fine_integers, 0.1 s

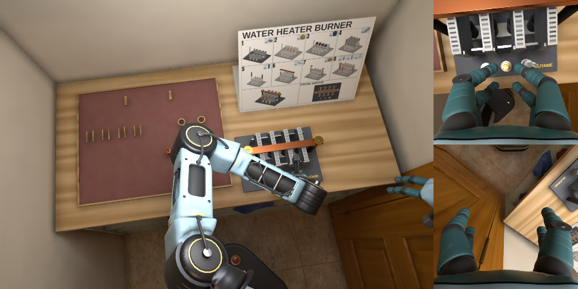R 547 -78 241, 0 0 -100, 0 100 0, 112, tips 19 -66 131, 19 66 131, -19 66 131, -19 -66 131. L 414 200 86, 26 27 -93, 70 -71 0, 24, tips 19 20 131, 19 -20 131, -19 -20 131, -19 20 131. Base. Camera 121 231 1077, 22 20 -95, 67 -74 0
54746,-7765,24095,0,-31394,9,11170,1857,-6585,13116,1857,6570,13121,-1857,6570,13121,-1857,-6570,13121,41419,20002,8576,-27251,-11170,-5277,2390,1876,2012,13108,1857,-1998,13084,-1857,-1975,13117,-1857,1991,13114,0,0,0

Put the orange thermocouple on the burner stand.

54742,-7753,24097,0,-31389,1,11170,1857,-6583,13117,1857,6567,13123,-1857,6567,13123,-1857,-6567,13122,41128,20902,11628,-26973,-11678,-5206,2573,1876,2063,13111,1857,-2098,13084,-1857,-1985,13112,-1857,2048,13112,-17,-2,0
